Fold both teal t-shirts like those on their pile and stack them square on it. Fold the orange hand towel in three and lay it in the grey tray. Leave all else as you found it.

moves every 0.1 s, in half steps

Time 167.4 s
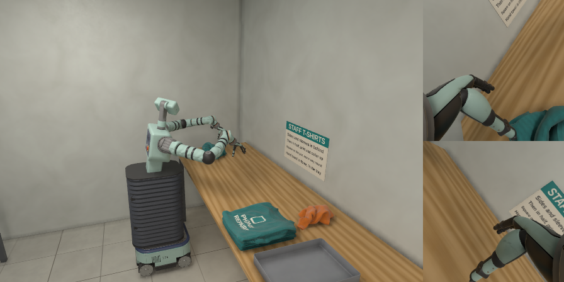C518 R553697762507600504588492547080t513489603i518589604m504589606e495674686 L528700874505600500400505500081t513507604i517416606m504413605e432670896

L515542500500488516500t500497501i500502500m500504500
L515546500500488516500t500494500i500507500m500509500
L513546501500490515500t500492499i501507499m500512500
L510546499500494515500i500508499m500512500
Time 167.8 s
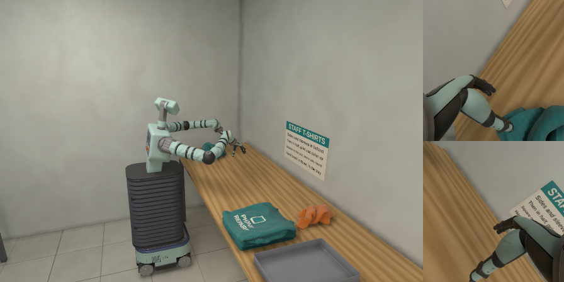C518 R553697762507600504588492547080t513489603i518589604m504589606e495674686 L531712874492600499401492492062t513498605i518424606m504423605e439673891

L505546496500496515500t500492499i500508499m500512500
L501548496500498515500t500491500i500508500m500505500
L501548496499498513500t500496500i500505500m500505500
L499548496499498513500t500496500i500504500m500504500
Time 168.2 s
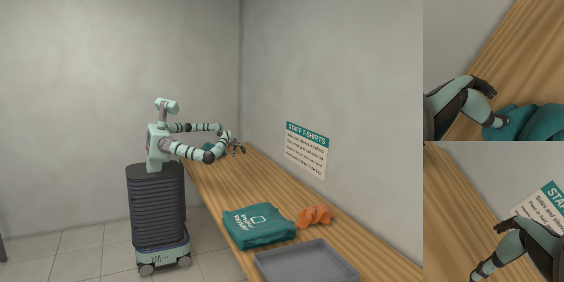C518 R553697762507600504588492547080t513489603i518589604m504589606e495674686 L532723874481598498402480490045t513490605i518432605m504432605e444676886

L497550497501500510500t500499500m500501500
L497550497500500508500t500491499i500506499m500503499
L498546499500500506500t500499500i500501500m500501500
L498534501t500495500i500504500m500503500
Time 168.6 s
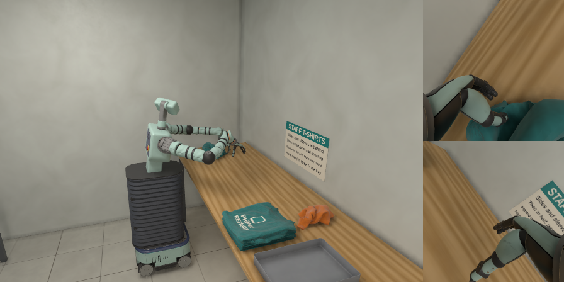C518 R553697762507600504588492547080t513489603i518589604m504589606e495674686 L532734873474597497404474491038t513486604i518436605m504434605e447681881

L498522499t500502500i500498500m499500500
hold
L498500499i500498500m500499500
Lt500501500
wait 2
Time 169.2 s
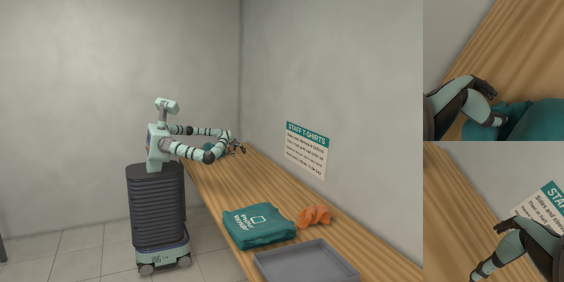C518 R553697762507600504588492547080t513489603i518589604m504589606e495674686 L532736873474597498404474491040t513487604i518435605m503434605e447682880

hold
L496498501
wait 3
Lt500498500i500501500m500501500
Lt500491499i500505499m500503499
L496496499t500497500i500501500m500501500
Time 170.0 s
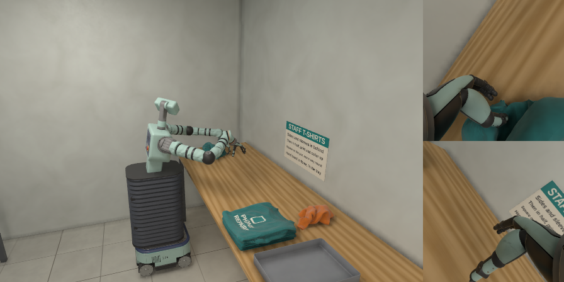C518 R553697762507600504588492547080t513489603i518589604m504589606e495674686 L532737873474597498404474491037t513485604i518436605m504435605e447683881

Lt500490499i500506500m500503500
Lt500500501i500501501m500501501
L496498499t500498500i500501500m500501500
Lt501491498i500506499m500504499
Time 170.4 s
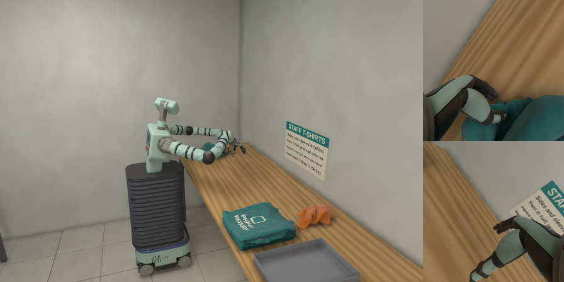C518 R553697762507600504588492547080t513489603i518589604m504589606e495674686 L531736873475597498404474491030t513481604i517439605m504437605e446682881

Lt500501500i500501500m500502500
Lt500500501i500501500m500502500
Lt500501500i500499500
L496496499t500492498i500505499m500502499
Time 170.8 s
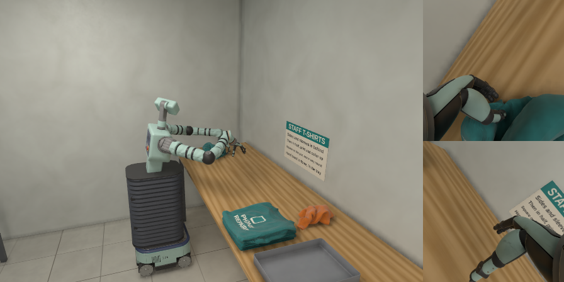C518 R553697762507600504588492547080t513489603i518589604m504589606e495674686 L531736873475597498404474491026t513480604i518441605m504440605e446683881

Lt500498500i500501500m500501500
Lt500493499i500504500m500503500
Lt500502501i500499501m500501501
Lt500499500
L496498499t501492498i500506499m500503499
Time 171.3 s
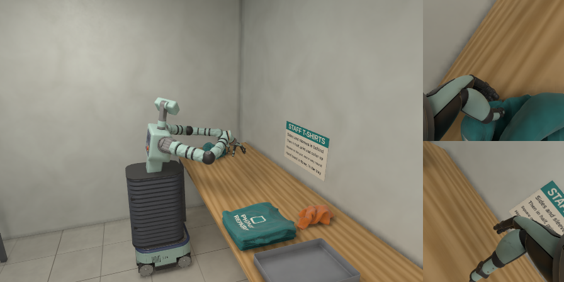C518 R553697762507600504588492547080t513489603i518589604m504589606e495674686 L531736873475597498404474491020t513476604i518444605m504442605e446682881

Lt502483495i500512497m500506498
Lt501483495m500506498
Lt501487496i500508497m500505499
Lt501489496i499508497m500504499
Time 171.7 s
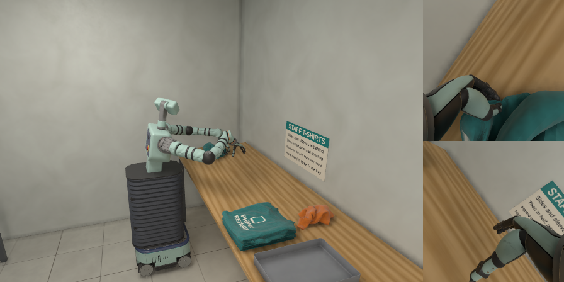C518 R553697762507600504588492547080t513489603i518589604m504589606e495674686 L531736873475597498404474491004t514466602i518451604m504447604e446683881

Lt501489496i499509497m500504499
L496496499t501487495i499510497m500504499
Li500511496m500504499
L496498499t501486494m500504499
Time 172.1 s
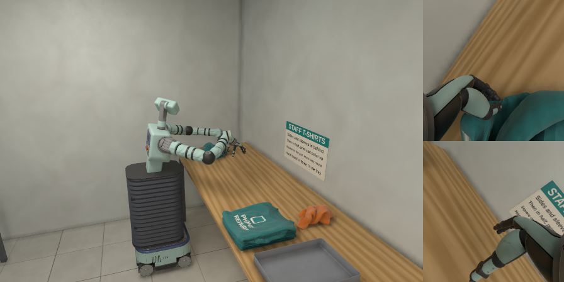C518 R553697762507600504588492547080t513489603i518589604m504589606e495674686 L530736873475597498404474491002t514465602i518451604m503450604e446682882

L496498499i500512496m500504499
L496498499t501485494m500504499
L496498499
Li498512495m500505498
Lt501484493
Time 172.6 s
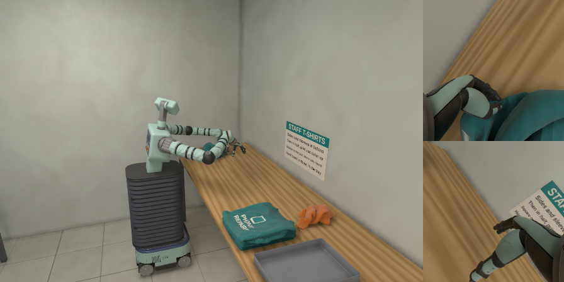C518 R553697762507600504588492547080t513489603i518589604m504589606e495674686 L530736873475597498404474490002t514465603i518451605m503450604e445683882

hold
Li500513495
hold
hold
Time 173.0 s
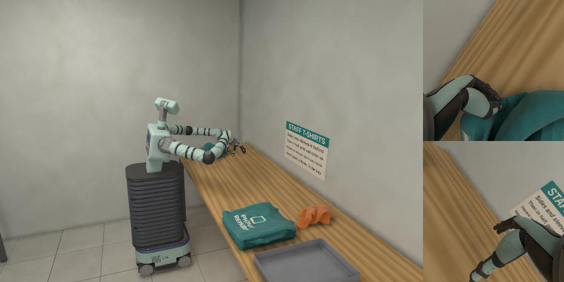C518 R553697762507600504588492547080t513489603i518589604m504589606e495674686 L530736873474597498404474491002t514466603i519452605m503451604e445683882

L500484500501500496500
L504466499500500492500
L505448496501500487500m501505499
L505434495502500485500
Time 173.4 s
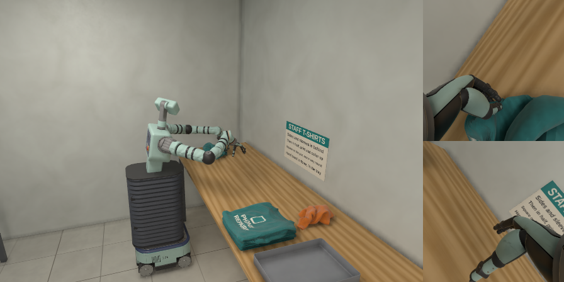C518 R553697762507600504588492547080t513489603i518589604m504589606e495674686 L532728872482598498402482490001t514465603i519452605m503451604e444680884

L500428494502502483500t502483493
L496426493502500483500m500505498
L491428490502500483500i498513495
L491428490500500484500
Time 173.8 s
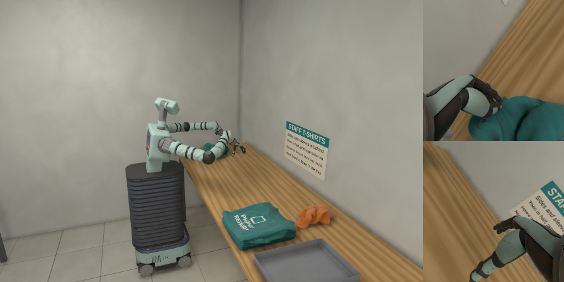C518 R553697762507600504588492547080t513489603i518589604m504589606e495674686 L531713871495600500401495490000t514465603i519452605m503452604e440675889

L491430490500500485500t502483492
L489430489502500485500i498514494m500506497e487472514
L486430487502502483500
L484430486500502484500
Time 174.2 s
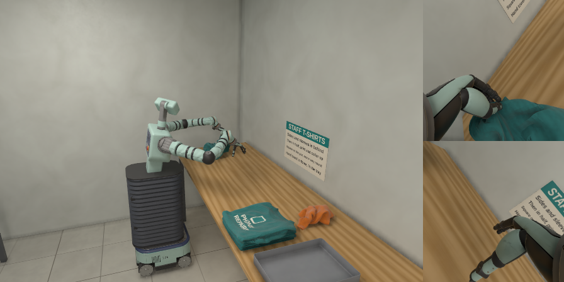C518 R553697762507600504588492547080t513489603i518589604m504589606e495674686 L530698868508600501401508491000t513465603i518452605m503452604e436669893

L482430486500502484500
L482430486502502483500
L479432483502504485500
L479436483500504485500
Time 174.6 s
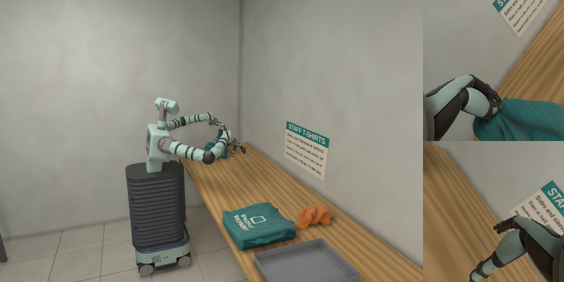C518 R553697762507600504588492547080t513489603i518589604m504589606e495674686 L526683865520598502402520493000t513465603i518452605m503452604e431664896

L482450486501502487500
L487468491500502492500
L493482496
hold
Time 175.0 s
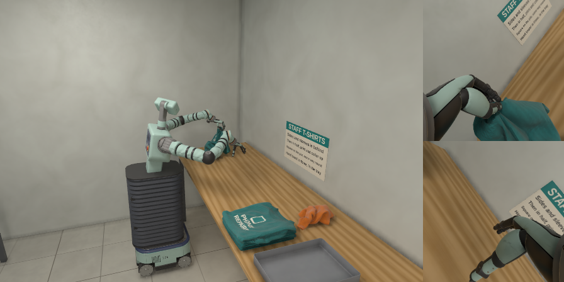C518 R553697762507600504588492547080t513489603i518589604m504589606e495674686 L524677863526597501404526494000t513465603i518452605m503452604e429662898

hold
hold
hold
hold
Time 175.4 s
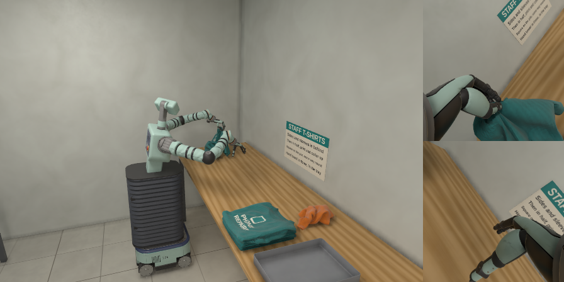C518 R553697762507600504588492547080t513489603i518589604m504589606e495674686 L524677863525597501403525494000t513465603i518452605m503452604e429662898

hold
hold
hold
hold
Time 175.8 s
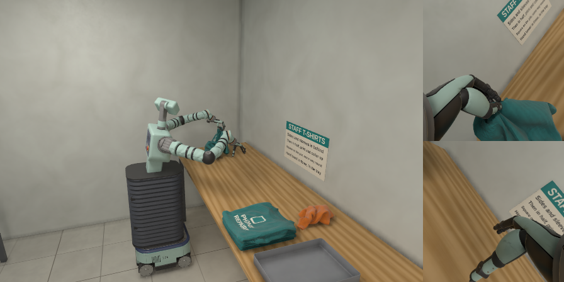C518 R553697762507600504588492547080t513489603i518589604m504589606e495674686 L524677863525597501403525494000t513465603i518452605m503452604e429662898

hold
hold
hold
hold
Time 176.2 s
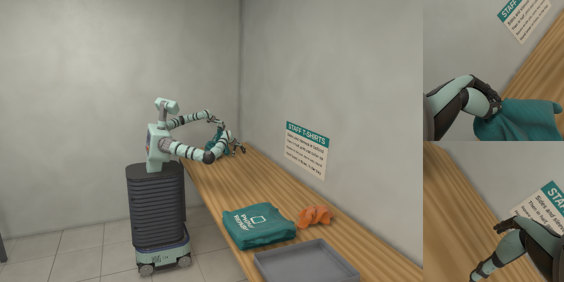C518 R553697762507600504588492547080t513489603i518589604m504589606e495674686 L524677863525597501403525494000t513465603i518452605m503452604e429662898

hold
hold
hold
hold
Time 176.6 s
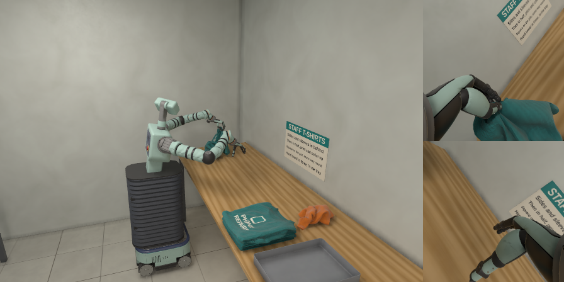C518 R553697762507600504588492547080t513489603i518589604m504589606e495674686 L524677863525597501403525494000t513465603i518452605m503452604e429662898

hold
hold
hold
hold
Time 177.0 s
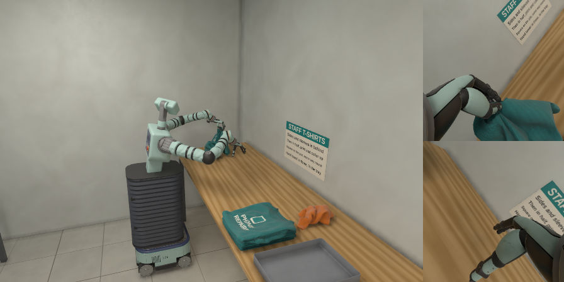C518 R553697762507600504588492547080t513489603i518589604m504589606e495674686 L524677863525597501403525494000t513465603i518452605m503452604e429662898

hold
hold
hold
hold
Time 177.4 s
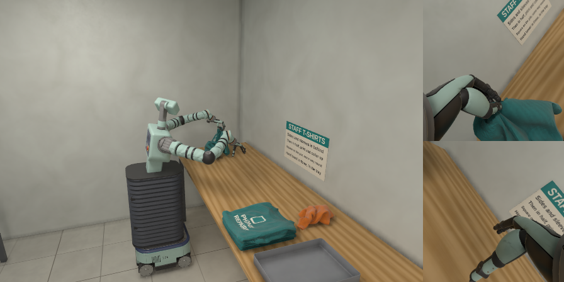C518 R553697762507600504588492547080t513489603i518589604m504589606e495674686 L524677863525597501403525494000t513465603i518452605m503452604e429662898

hold
hold
hold
hold
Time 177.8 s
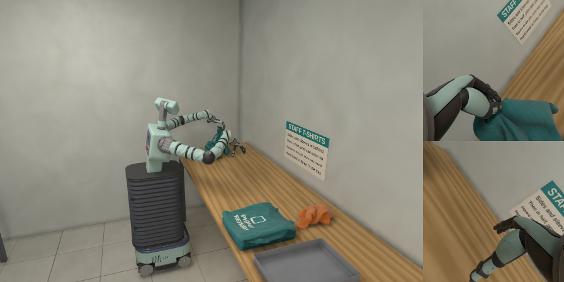C518 R553697762507600504588492547080t513489603i518589604m504589606e495674686 L524677863525597501403525494000t513465603i518452605m503452604e429662898

hold
hold
hold
hold
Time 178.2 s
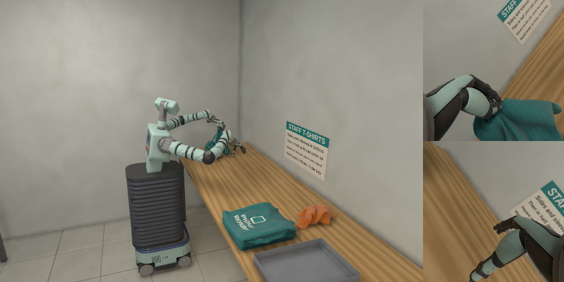C518 R553697762507600504588492547080t513489603i518589604m504589606e495674686 L524677863525597501403525494000t513465603i518452605m503452604e429662898

hold
hold
hold
hold
